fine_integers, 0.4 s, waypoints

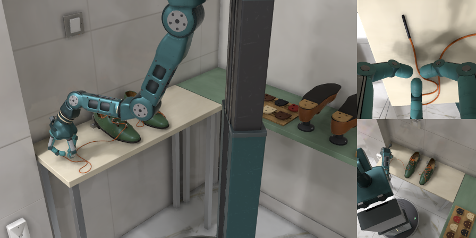R 518 -140 24, -1 0 -100, -99 -12 1, 14, tips 0 -15 137, 13 7 137, -13 8 137. Base. Camera 149 1215 934, -4 -87 -49, -100 5 -1
51831,-13952,2352,23439,-20860,-134,1362,0,-1524,13653,1294,747,13682,-1311,757,13690,0,0,0

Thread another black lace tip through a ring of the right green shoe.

55448,-17027,2095,25875,-17825,3,1406,0,-1492,13682,1264,712,13664,-1289,719,13688,-11,0,3
